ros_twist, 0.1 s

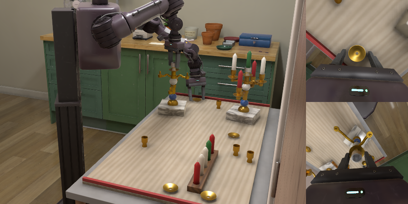R 427 129 275, 0 0 -100, -43 90 0, 46. L 605 274 28, 5 -26 -96, -99 -16 0, 70. Base. Camera 31 -1648 729, 15 93 -34, 99 -16 1

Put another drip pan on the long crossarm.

right_twist: {linear: {x: 0.000, y: 0.000, z: 0.000}, angular: {x: 0.00, y: 0.00, z: 0.00}}
right_gripper: {position: 0.046}
left_twist: {linear: {x: -0.002, y: -0.003, z: -0.001}, angular: {x: 0.00, y: 0.04, z: 0.00}}
left_gripper: {position: 0.070}
cmd_vel: {linear: {x: 0.000, y: 0.000}, angular: {z: 0.00}}
